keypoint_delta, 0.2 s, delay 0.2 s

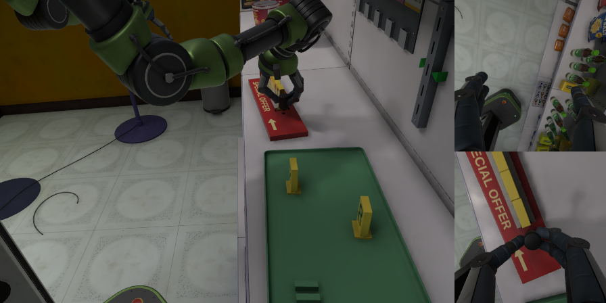R 104 404 803, 13 95 29, 98 -8 -19, 16, tips 0 -16 144, 12 17 146, -12 18 146. L -331 384 1334, 9 99 12, 99 -10 12, 126, tips 0 75 145, 12 -74 147, -12 -74 147. Base. Camera 1438, -6 57 82, 100 10 0

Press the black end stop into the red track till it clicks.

R500509508514500497485502502t500528486i500476489m500475489 L500500500 B500500500
